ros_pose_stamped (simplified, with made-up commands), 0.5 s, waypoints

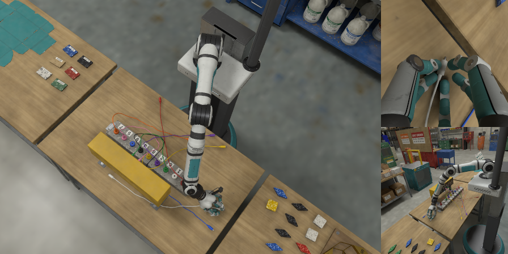R 518 463 24, -18 67 -72, 98 4 -21, 28, tips 0 -22 147, 21 -7 146, 13 18 147, -12 18 146, -20 -7 146. Base. Camera 1022 525 1965, -37 -22 -90, -61 79 6
pose: {position: {x: 0.5182, y: 0.4630, z: 0.0243}, orientation: {x: -0.669, y: -0.641, z: -0.180, w: 0.331}}
gripper: {position: 0.0279}
thumb: {thumb_x: 0.0000, thumb_y: -0.0222, thumb_z: 0.1467}
index: {index_x: 0.0212, index_y: -0.0072, index_z: 0.1462}
middle: {middle_x: 0.0127, middle_y: 0.0182, middle_z: 0.1466}
ring: {ring_x: -0.0123, ring_y: 0.0177, ring_z: 0.1457}
little: {little_x: -0.0199, little_y: -0.0070, little_z: 0.1461}
base: {forward: 0.0000, left: 0.0000, turn_left: 0.000}

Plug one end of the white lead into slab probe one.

pose: {position: {x: 0.5184, y: 0.4601, z: 0.0190}, orientation: {x: -0.670, y: -0.640, z: -0.180, w: 0.330}}
gripper: {position: 0.0143}
thumb: {thumb_x: 0.0000, thumb_y: -0.0142, thumb_z: 0.1468}
index: {index_x: 0.0147, index_y: -0.0048, index_z: 0.1464}
middle: {middle_x: 0.0087, middle_y: 0.0114, middle_z: 0.1468}
ring: {ring_x: -0.0089, ring_y: 0.0124, ring_z: 0.1468}
little: {little_x: -0.0135, little_y: -0.0039, little_z: 0.1469}
base: {forward: 0.0000, left: -0.0001, turn_left: 0.000}
